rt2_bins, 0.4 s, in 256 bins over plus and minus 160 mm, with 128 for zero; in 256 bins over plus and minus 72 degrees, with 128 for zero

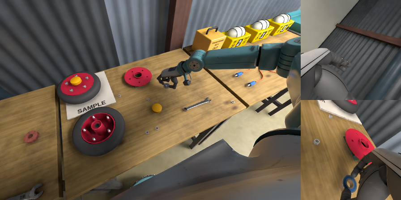R 516 -307 30, 1 0 -100, 82 58 1, 17, tips 17 23 107, 17 67 108, 7 44 65. L 434 438 631, 100 -9 2, -8 -96 -26, 96, tips 15 12 123, 21 -106 124, 4 -106 125. Base. Head -25 54. Camera 135 -31 534, 53 -25 -81, -42 -91 0

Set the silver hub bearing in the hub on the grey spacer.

0 115 178 164 133 109 128 248 128 128 128 128 128 128 128 129 128 128 128 128 128 128 128 0 128 128 128 128 128 128 128 128 128 128 128 128 128 128
